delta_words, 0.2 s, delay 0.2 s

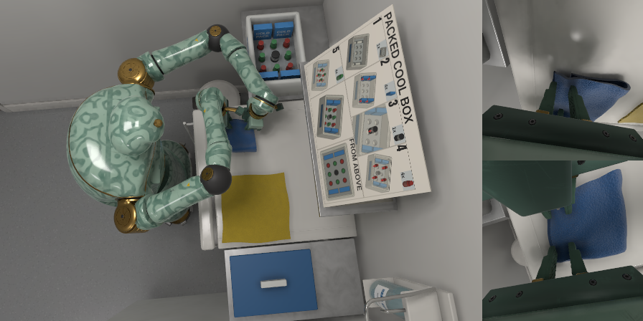R -47 1252 412, 27 96 -6, 3 -7 -100, 22. L 24 1253 408, -26 96 -7, 3 -7 -100, 23. Base. Camera 1277, 0 98 21, 100 0 0

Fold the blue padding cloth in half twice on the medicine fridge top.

R right 1 down 3 tipaway 0 close 7 L down 3 close 7
